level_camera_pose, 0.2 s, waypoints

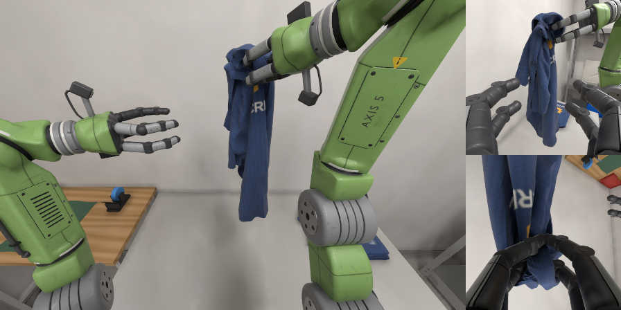R 44 38 398, -54 37 76, -82 -1 -58, 0, tips 19 -2 146, 18 6 147, -18 3 146, -18 -17 144. L -143 135 340, 88 4 47, 47 0 -88, 73, tips 18 48 147, 18 -41 147, -18 -41 147, -18 41 147. Base. Head 0 32. Camera 815, 0 53 85, 100 0 0
R511509350446537576418499442000t500500500i500500500m500500500r500500500 L464534335588504547547500412073t500500500i500500500m500500500r500500500 B500500500 E500500

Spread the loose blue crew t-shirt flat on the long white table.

R511509350446537575419499442000t500531478i500456465m500460467r500538478 L467533338588503547547500412061t500491500i500504500m500504500r500497500
